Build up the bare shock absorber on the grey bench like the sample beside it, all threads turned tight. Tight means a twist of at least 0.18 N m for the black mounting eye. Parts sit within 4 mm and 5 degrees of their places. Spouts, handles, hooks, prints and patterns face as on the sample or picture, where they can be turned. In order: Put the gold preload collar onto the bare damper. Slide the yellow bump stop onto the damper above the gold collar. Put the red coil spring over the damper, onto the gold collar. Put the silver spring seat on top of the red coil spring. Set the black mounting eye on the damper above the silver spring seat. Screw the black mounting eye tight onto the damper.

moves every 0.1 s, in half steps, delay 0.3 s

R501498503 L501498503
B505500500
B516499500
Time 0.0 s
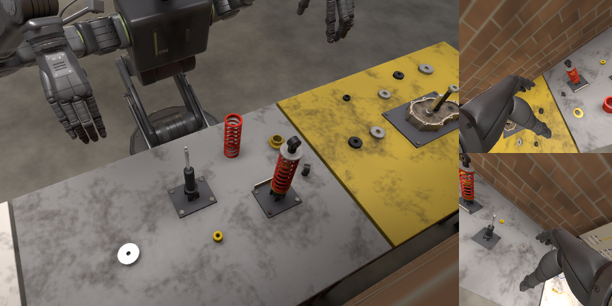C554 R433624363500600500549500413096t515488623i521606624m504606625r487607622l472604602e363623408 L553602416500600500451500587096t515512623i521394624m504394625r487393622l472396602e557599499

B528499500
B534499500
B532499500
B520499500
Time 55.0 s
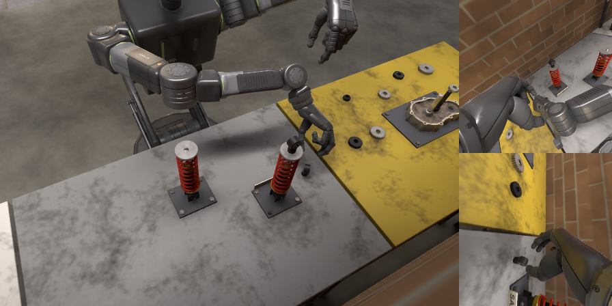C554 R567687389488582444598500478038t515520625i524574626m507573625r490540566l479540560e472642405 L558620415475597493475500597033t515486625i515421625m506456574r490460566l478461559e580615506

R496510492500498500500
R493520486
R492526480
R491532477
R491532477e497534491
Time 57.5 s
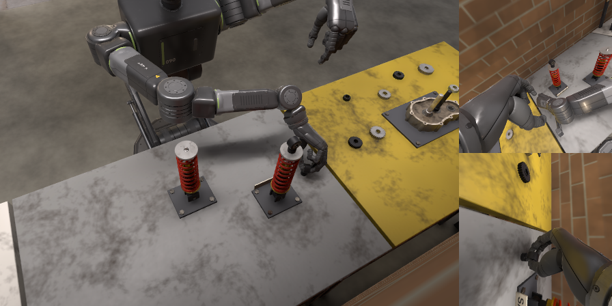C554 R565698382488582444598500479012t514533624i525559626m507560625r490540561l479540556e469651402 L558620415475597493475500597033t515486625i515421625m506456574r490460566l478461559e580615506

R466450504500504500500
R453434505500504500500
R439422505500506500500r500501499l500501498
R429418505500506500500
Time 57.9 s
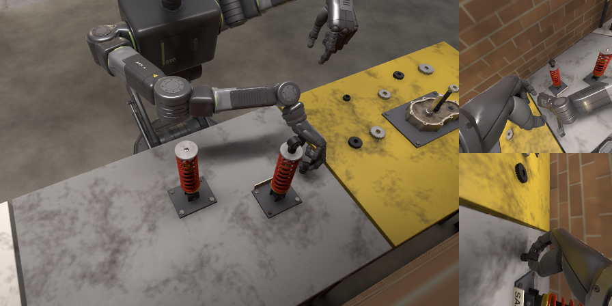C554 R563694382488582444598500478012t515533624i524559626m507561625r490541558l479541553e468649400 L558620415475597493475500597033t515486625i515421625m506456574r490460566l478461559e580615506

R423420506500508500500
R420422504500508500500r499501499
R417424505502508501500e446464476
R414424503502508501500
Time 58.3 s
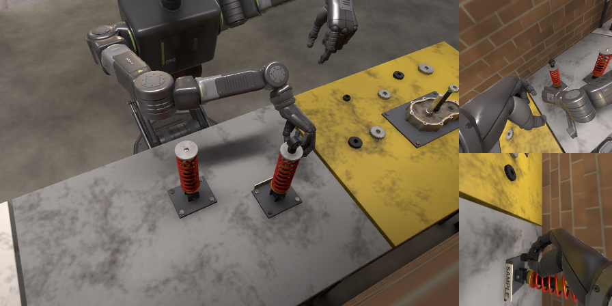C554 R550679383486582444597499475012t515533624i524559626m507561625r490541557l478542551e459640394 L558620415475597493475500597033t515486625i515421625m506456574r490460566l478461559e580615506

R415428501502508501500
R413428497499508502500
R411430496501508503500
R409432492502508501500
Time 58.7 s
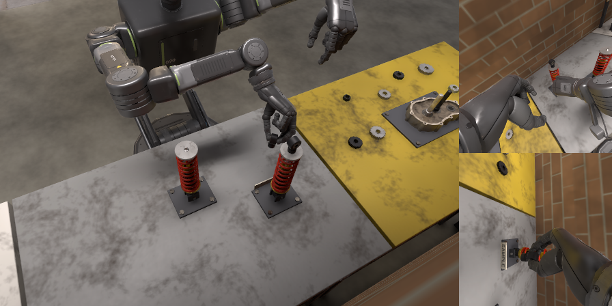C554 R534664384483582445595499470012t515533624i524559626m507561625r490542556l478542551e447631389 L558620415475597493475500597033t515486625i515421625m506456574r490460566l478461559e580616506

R409432489502506501500
R409436485500506500500
R410440480500508500500
R411446471500508500500
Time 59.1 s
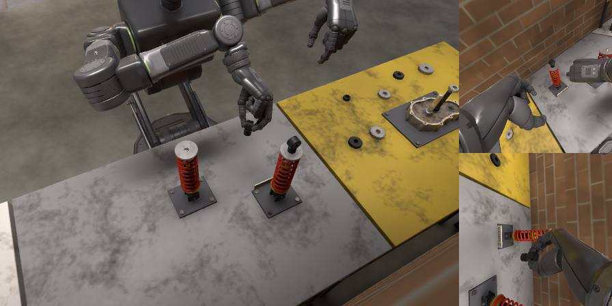C554 R516651382480582446594500465012t515533624i524559626m507561625r490542556l478542551e433624386 L558620415475597493475500597033t515486625i515421625m506456574r490460566l478461559e580616506

R412452463501508503500
R419460455501506503500
R434472455502506501500
R451482462
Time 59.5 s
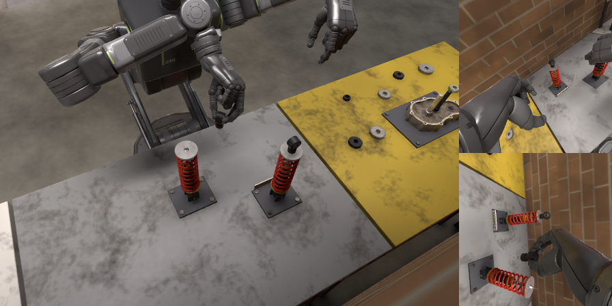C554 R498639377478582447592499461012t515533624i524559626m507561625r490542556l478542551e417620385 L558620415475597493475500597033t515486625i515421625m506456574r490460566l478461559e580616506

R466490472500504500500
R481494482
R491496492
hold
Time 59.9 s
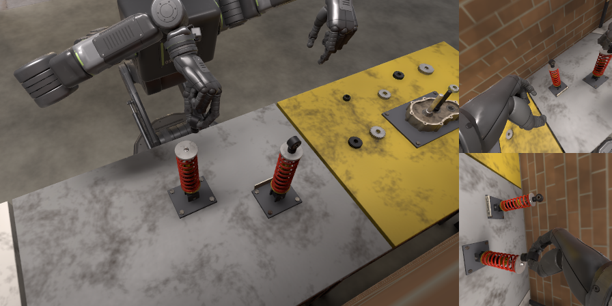C554 R485634369476582448591500458012t515533624i524559626m507561625r490542556l478542551e405620384 L558620415475597493475500597033t515486625i515421625m506456574r490460566l478461559e581616506

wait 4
R499498504
Rt504521493i498487495r500501499
R499498502
hold
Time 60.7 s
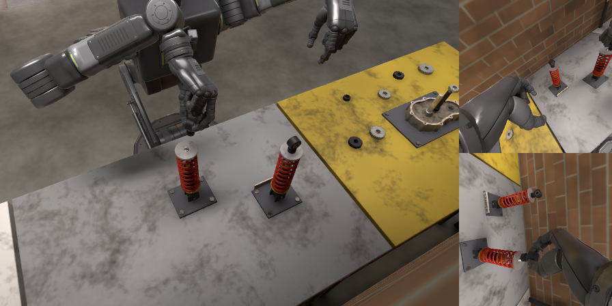C554 R484634367475582449590500457012t515533624i524559626m507561625r490542556l478542551e403621384 L558620415475597493475500597033t515486625i515421625m506456574r490460566l478461559e580616506

hold
R495498497
R494500491
R491500484
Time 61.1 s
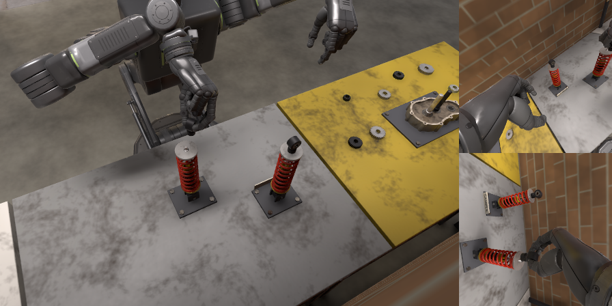C554 R484634367475582449590500457012t515533624i524559626m507560625r490543556l478542551e403621384 L558620415475597493475500597033t515486625i515421625m506456574r490460566l478461559e580616506

R488502478498500499500
R488506475
R487510477
R491512484
